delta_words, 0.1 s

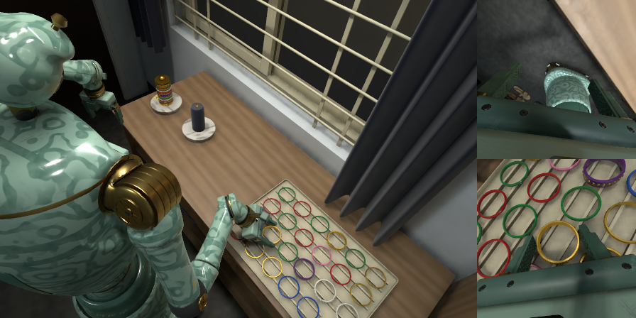R 160 950 432, 72 68 -10, -14 0 -99, 70. L -471 814 833, 0 100 1, 97 0 -26, 110. Base. Camera 980, 4 78 62, 100 -5 0

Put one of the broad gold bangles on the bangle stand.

R left 1 up 13 away 1 ccw 2 close 4
